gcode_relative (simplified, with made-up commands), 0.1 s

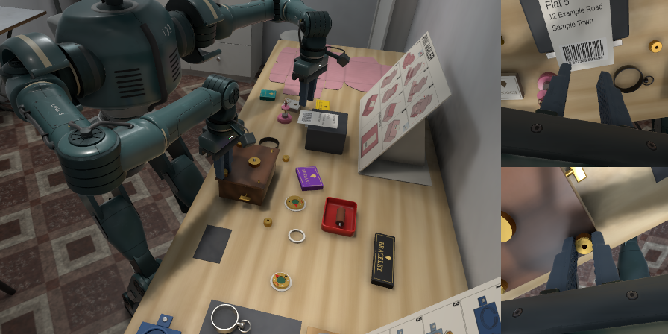R 332 12 83, 0 0 -100, 11 -99 0, 18. L 338 357 134, 1 -1 -100, 4 -100 1, 30. Base. Camera 804 -472 646, -48 60 -63, 77 64 2

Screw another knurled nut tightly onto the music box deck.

T1 G91 G1 X0.0 Y0.0 Z0.0 A0.0 B0.0 C-10.0 S0.0
